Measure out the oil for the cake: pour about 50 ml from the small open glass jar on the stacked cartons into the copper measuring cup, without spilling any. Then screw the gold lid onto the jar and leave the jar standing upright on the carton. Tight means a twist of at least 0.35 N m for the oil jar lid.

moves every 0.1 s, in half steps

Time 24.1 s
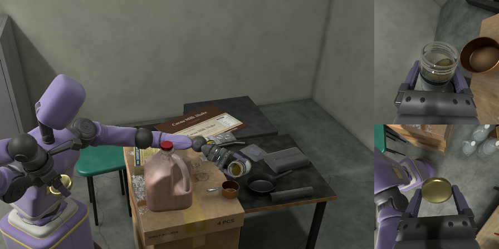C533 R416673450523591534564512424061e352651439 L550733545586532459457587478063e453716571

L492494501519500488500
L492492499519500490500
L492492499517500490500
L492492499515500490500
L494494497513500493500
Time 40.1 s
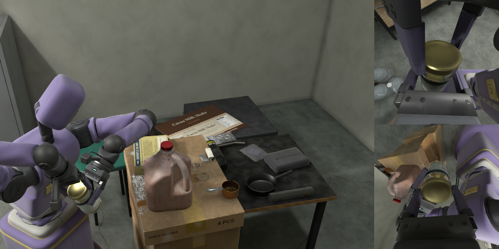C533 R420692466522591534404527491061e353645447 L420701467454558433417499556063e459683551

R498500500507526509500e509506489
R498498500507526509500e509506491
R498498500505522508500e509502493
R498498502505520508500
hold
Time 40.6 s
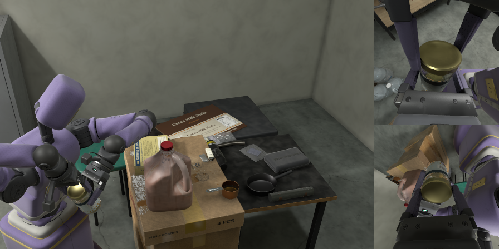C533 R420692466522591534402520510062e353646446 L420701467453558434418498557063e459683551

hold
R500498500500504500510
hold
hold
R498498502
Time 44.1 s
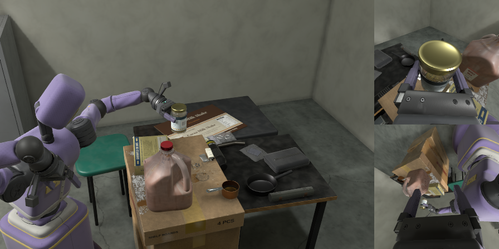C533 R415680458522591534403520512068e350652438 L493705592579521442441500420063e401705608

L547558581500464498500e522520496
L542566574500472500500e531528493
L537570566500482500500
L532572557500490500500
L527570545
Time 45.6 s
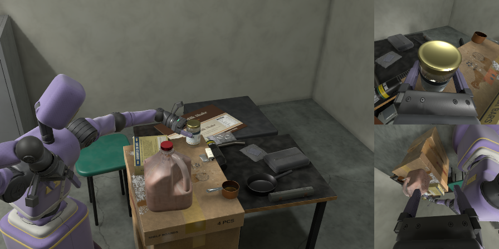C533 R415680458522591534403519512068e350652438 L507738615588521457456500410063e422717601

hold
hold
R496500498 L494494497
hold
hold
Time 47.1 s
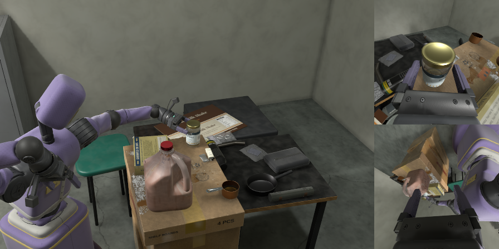C533 R415681458522591534403519512068e350652438 L501733617588521457456500410068e416715604

L452438519e457486515
L458432519e469486511
R498500498 L467444514
L479462508
L490480503
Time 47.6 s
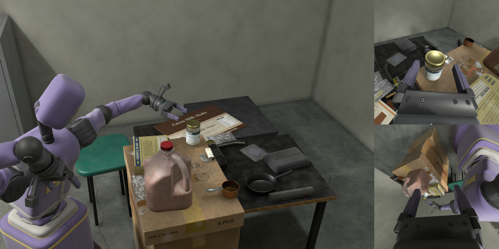C533 R415681458522591534403519512068e350652438 L493720621588521457456500410068e407711607

hold
hold
hold
hold
L498498500
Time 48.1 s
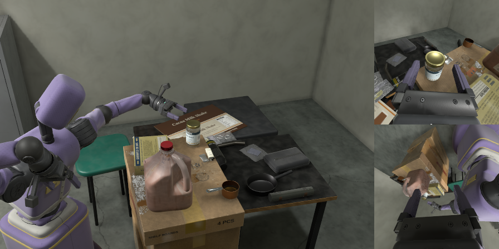C533 R415681458522591534403519512068e350652438 L492719621588521457456500410068e407711607

hold
hold
hold
hold
hold
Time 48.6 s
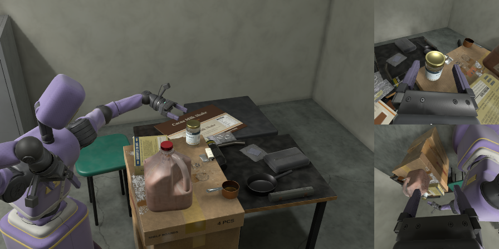C533 R415681458522591534403519512068e350652438 L493719621588521457456500410068e407711607

hold
hold
hold
hold
hold
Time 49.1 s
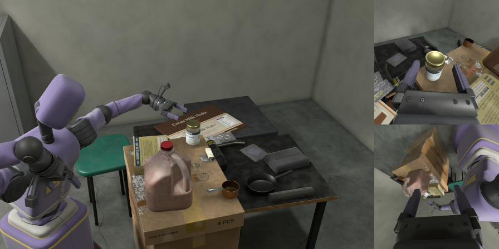C533 R415681458522591534403519512068e350652438 L493719621588521457456500410068e407711607

hold
hold
hold
hold
hold
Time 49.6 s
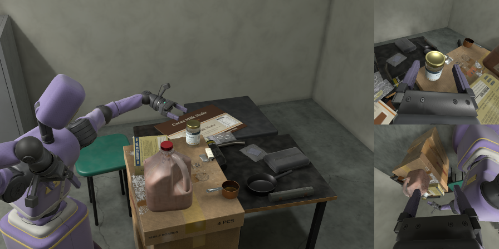C533 R415681458522591534403519512068e350652438 L493719621588521457456500410068e407711607

done
